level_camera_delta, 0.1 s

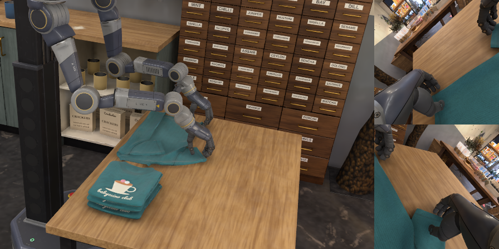R 119 820 1438, 1 100 0, 98 -1 18, 30, tips 15 24 124, 21 69 125, 4 69 125, -13 70 122, -28 72 110. L 128 820 1689, 1 100 0, -97 1 26, 29, tips 15 -25 124, 21 -69 126, 4 -69 125, -13 -69 122, -27 -72 110. Base. Camera 1642, 4 44 90, 100 -9 0

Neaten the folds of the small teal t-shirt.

R500503500500500500501t500500500i500500500m500500499r500500500l500500500 L499502500t500500500i500501500m500500500r500500500l500499500 B500500500
